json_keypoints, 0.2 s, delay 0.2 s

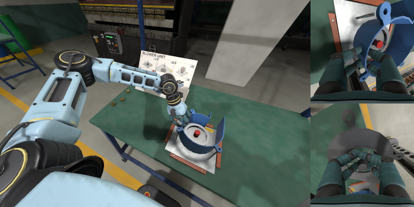R 305 -478 178, 0 0 -100, -93 35 0, 0, tips 19 -10 127, 19 -2 121, -19 18 131, -19 -17 131. L 439 47 118, 0 -42 -91, 2 -91 42, 0, tips 18 6 130, 19 -7 129, -19 -7 129, -19 6 130. Base. Head 27 46. Camera 125 35 550, 62 32 -72, 45 -89 0
{"right": {"points": [305.7, -478.1, 298.3, 314.7, -481.7, 178.3, 296.0, -474.6, 178.3], "thumb": [19.0, -9.6, 126.8], "index": [18.6, -1.7, 121.5], "middle": [-18.6, 17.9, 130.9], "ring": [-18.6, -16.6, 130.5]}, "left": {"points": [438.2, 97.8, 226.8, 438.8, 38.0, 122.2, 438.5, 56.2, 113.8], "thumb": [18.5, 6.3, 129.9], "index": [18.6, -7.1, 129.4], "middle": [-18.6, -7.4, 129.4], "ring": [-18.6, 6.2, 130.3]}, "base": [0.0, 0.0, 0.000], "head": [0.471, 0.800]}

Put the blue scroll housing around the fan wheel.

{"right": {"points": [305.3, -478.2, 299.0, 314.5, -481.5, 179.0, 295.8, -474.4, 179.0], "thumb": [18.9, 10.4, 115.0], "index": [18.6, -22.4, 106.2], "middle": [-18.6, -27.1, 97.9], "ring": [-18.6, 26.4, 97.5]}, "left": {"points": [438.8, 97.8, 206.4, 439.9, 36.1, 103.0, 439.4, 54.1, 94.2], "thumb": [19.1, -22.7, 109.9], "index": [18.6, 31.9, 97.4], "middle": [-18.6, 31.7, 96.4], "ring": [-18.6, -35.6, 91.3]}, "base": [0.1, 0.0, 0.000]}
